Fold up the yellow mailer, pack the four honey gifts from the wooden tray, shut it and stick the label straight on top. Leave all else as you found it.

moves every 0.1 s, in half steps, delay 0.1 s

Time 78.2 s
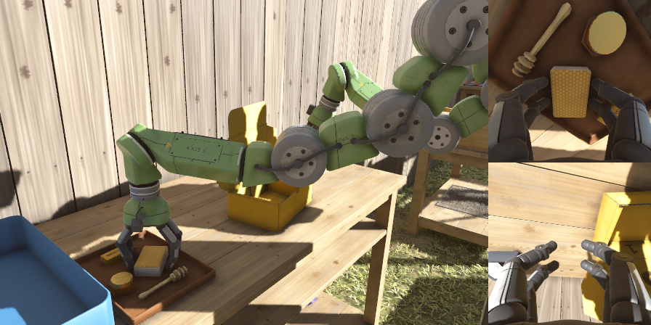C519 R549586539468593519447500415036t518474646i518526646m482526646r482474646e627561488 L446614425500600500400500502065t518541647i518459647m482460647r482541647e523551412

Lt500495500i500505500m500505500r500495500
hold
Lt500495500i500505500m500505500r500495500
Lt500495500i500505500m500505500r500495500
Lt500495500i500505500m500505500r500495500
Lt500495500i500505500m500505500r500495500
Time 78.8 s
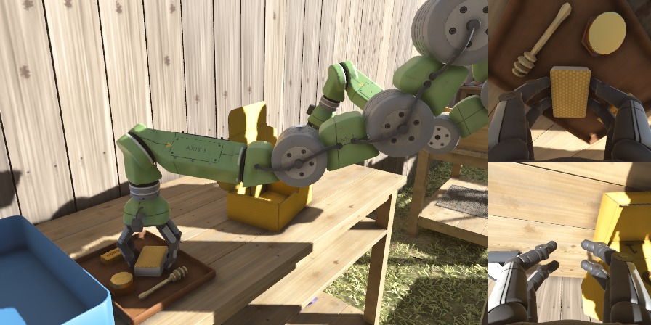C519 R549586539468593519447500415036t518474646i518526646m482526646r482474646e627561488 L446614425500600500400500502053t518534647i518465647m482466647r482535647e523551412

Lt500497499i500504499m500504499r500496499
Lt500493499i500511498m500511498r500489498
Lt500489497i500518496m500518496r500483496
Lt500488497m500518496r500482496
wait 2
L502478500
L502454500
L504428500
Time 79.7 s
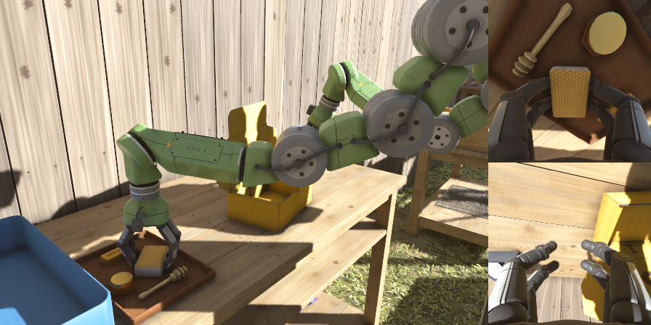C519 R549586539468593519447500415036t518474646i518526646m482526646r482474646e627561488 L446612425500600500400500502050t518533646i518466646m482467647r482534646e523550412

L510416504500494500500
L534416520500478500500
L560426538500460498500
L582450554500446498500
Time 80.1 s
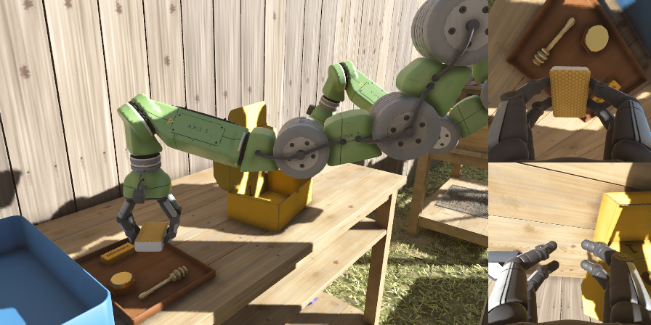C519 R549586539468593519447500415036t518474646i518526646m482526646r482474646e627561488 L450596428499600500400499491050t518533646i518466646m482467647r482534646e527547413

L594470560500438498500
L600486561500434498500
L598488563500434498500
L598490567500434496500
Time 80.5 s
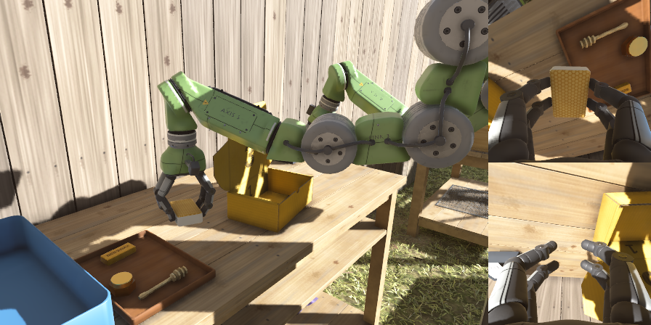C519 R549586539468593519447500415036t518474646i518526646m482526646r482474646e627561489 L469590440498600500414499450050t518533646i518466646m482467647r482534646e543546415

L600490571500438496500
L598494579500448498500
L594496592502458498500
Re500498500 L585498604502474498500e526502526
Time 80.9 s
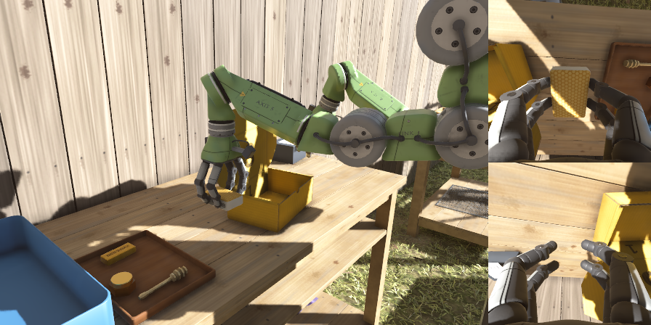C519 R549586539468593519447500415036t518474646i518526646m482526646r482474646e627561489 L489589456499600500440499420050t518533646i518466646m482467647r482534646e555543417

L577502610502488498500e512504536
L573504614e506498544
L571504614e504488548
R502500498e500506502 L571504610500500498500
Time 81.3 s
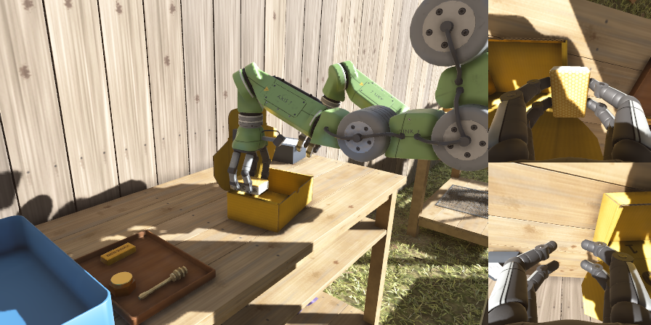C519 R549586539468593519447500415036t518474646i518526646m482526646r482474646e627561488 L504589478499600500448499415050t518533646i518466646m482467647r482534646e557543426

Re500506500 L569504606
L560504596
L552500584
L544502570
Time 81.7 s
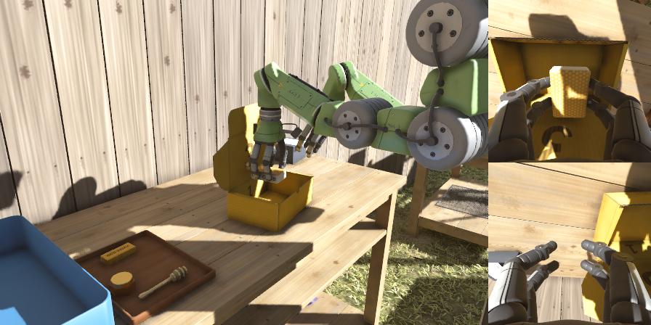C519 R549586539468593519447500415036t518474646i518526646m482526646r482474646e627561488 L517590499500600499448499415050t518533646i518466646m482467647r482534646e558540437

L534500554
L520500530
hold
L502498498
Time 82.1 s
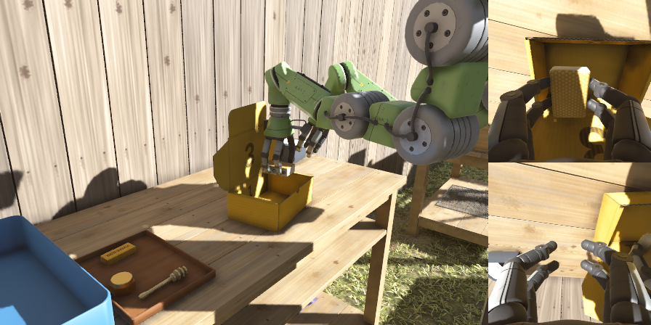C519 R549586539468593519447499415036t518474646i518526646m482526646r482474646e627561488 L523591509500600499448499415050t518533646i518466646m482467647r482534646e558539442

hold
L500498498502500500500
L500498498
L500512498
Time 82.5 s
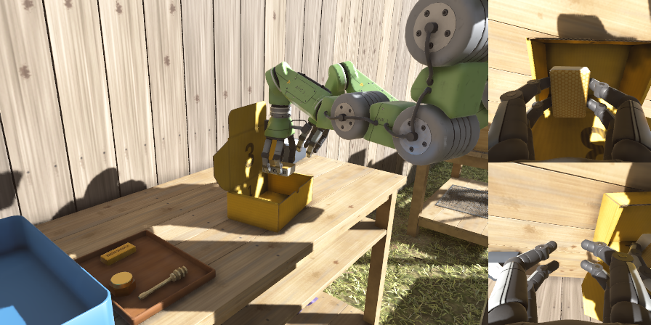C519 R549586539468593519447499415036t518474646i518526646m482526646r482474646e627561488 L523591509500600500448500415050t518533646i518466646m482467647r482534646e558539442

L502536498
L502560498
L502572498
L500570498
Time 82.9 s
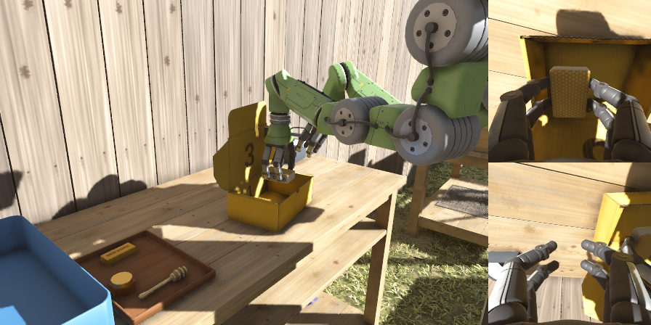C519 R549586539468593519447499415036t518474646i518526646m482526646r482474646e627561488 L523600509500600500448500415050t518533646i518466646m482467647r482534646e558544441

L500564498
L502552498
L502538496
L502522496
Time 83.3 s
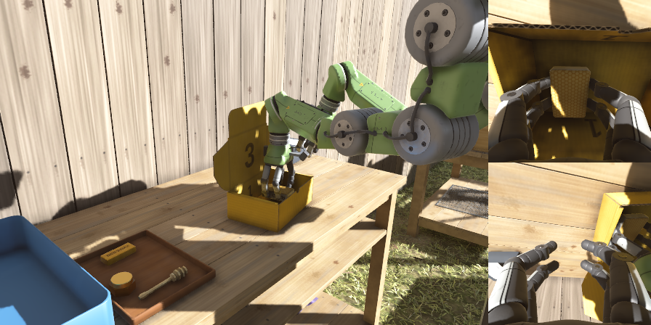C519 R549586539468593519447499415036t518474646i518526646m482526646r482474646e627561488 L523613509500600500448500415050t518533646i518466646m482467647r482534646e559549441

hold
L500500498
hold
hold
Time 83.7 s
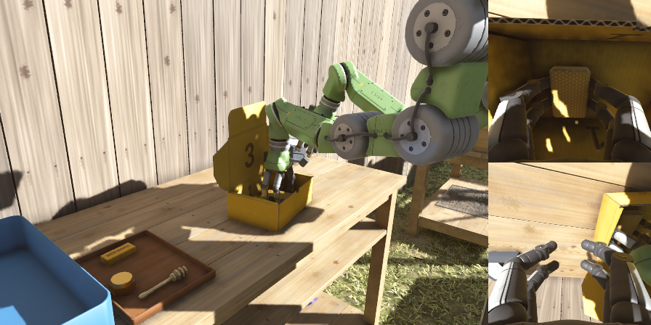C519 R549586539468593519447499415036t518474646i518526646m482526646r482474646e627561488 L523615509500600500448500415050t518533646i518466646m482467647r482534646e559550441

L502498498
Lt500492498i500513497m500513497r500487497
Lt500497499i500505499m500505499r500496499
Lt500501500i500499500m500499500r500501500
Lt500501500r500501500
Lt500502500i500498500m500498500r500501500
Lt500502500i500498500m500498500r500502500
Lt500504500i500496500m500496500r500504500
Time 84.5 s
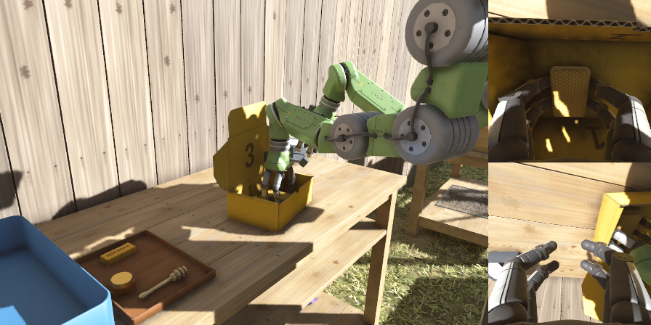C519 R549586539468593519447499415036t518474646i518526646m482526646r482474646e627561488 L523615509500600500448500415056t518536646i518464647m482464647r482536646e559550441

Lt500503500
L500500498
Lr500501500
Lm500499500
hold
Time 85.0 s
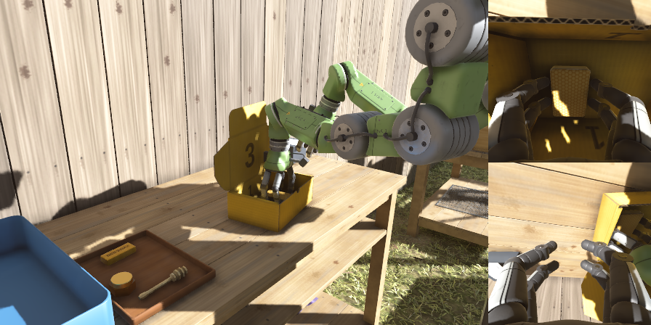C519 R549586539468593519447499415036t518474646i518526646m482526646r482474646e627561488 L522615509500600500448500415062t518539646i518461647m482461647r482539646e559550441

hold
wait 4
L500466496t500495500i500506500m500506500r500494500
L500430496t500489500i500511500m500511500r500489500
L496400492t500488500i500512500m500512500r500488500
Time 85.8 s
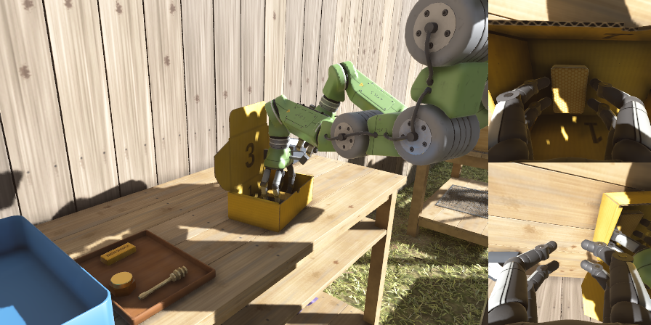C519 R549586539468593519447499415036t518474646i518526646m482526646r482474646e627561488 L522608509500600501448500415053t518535646i518465647m482465647r482535647e559547440

L490396478t500498500i500504500m500504500r500496500
L468422442t500489498i500517496m500517496r500484496
L446460404t500497500i500504500m500504500r500496500
L431486382t500491498i500512497m500513497r500488497
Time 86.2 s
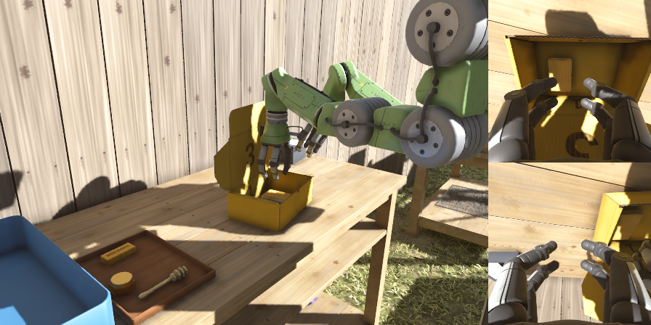C519 R549586539468593519447499415036t518474646i518526646m482526646r482474646e627561488 L516593499500600501448501415028t518524645i518479645m482479645r482522645e558542434

L427492376t500502502i500496502m500496502r500504502
L429494376t500502501m500496501
L429494378
L429496380498494500500t500501500
